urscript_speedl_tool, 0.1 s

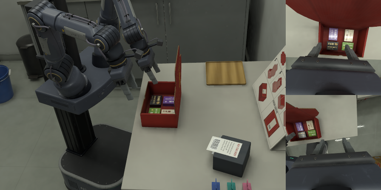R -120 770 1026, 25 97 -5, -19 0 -98, 60. L -35 904 1303, 35 93 -6, -15 0 -99, 79. Base. Camera 1885, -6 61 79, 99 10 0

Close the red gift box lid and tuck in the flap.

speedl(in_tool([0.025, -0.003, -0.096, 0.00, 0.00, 0.00]), a=5) # right
rq_move(117) # right
speedl(in_tool([0.032, 0.001, -0.080, 0.00, 0.00, 0.00]), a=5) # left
rq_move(72) # left
set_base([0.000, 0.000, 0.00])
